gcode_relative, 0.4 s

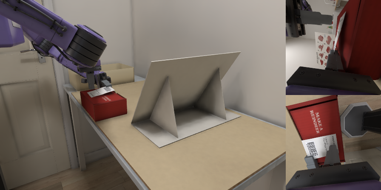R 365 37 883, 0 0 -100, -100 -8 0, 0. L 455 75 862, 8 -100 -5, 10 6 -99, 0. Base. Camera 219 -818 1112, 41 86 -31, 90 -44 -2

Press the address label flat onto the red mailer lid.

T1 G91 G1 X1.2 Y-0.3 Z-21.4
T2 G91 G1 X0.0 Y0.0 Z0.0 A0.0 B0.0 C0.0 S2.4
